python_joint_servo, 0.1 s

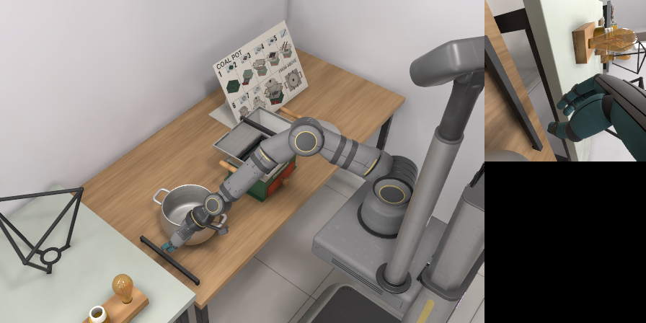R joints -20 64 29 80 23 -6 -104, 517 409 108, 57 1 -82, -2 100 0, 21, tips 13 23 105, 18 56 105, 3 56 105. Torso joints 576. Base. Camera -235 952 1396, 46 -52 -72, -76 -65 0
arm.servo_j([-0.342, 1.112, 0.502, 1.394, 0.403, -0.103, -1.821])
arm.gripper.move(0.021)
arm.move_thumb(0.013, 0.023, 0.105)
arm.move_index(0.018, 0.056, 0.105)
arm.move_middle(0.003, 0.056, 0.105)
torso.move(0.576)
base.move(0.000, 0.000, 0.000)

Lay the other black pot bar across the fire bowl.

arm.servo_j([-0.351, 1.273, 0.550, 1.285, 0.418, -0.166, -1.937])
arm.gripper.move(0.020)
arm.move_thumb(0.013, 0.023, 0.104)
arm.move_index(0.018, 0.055, 0.105)
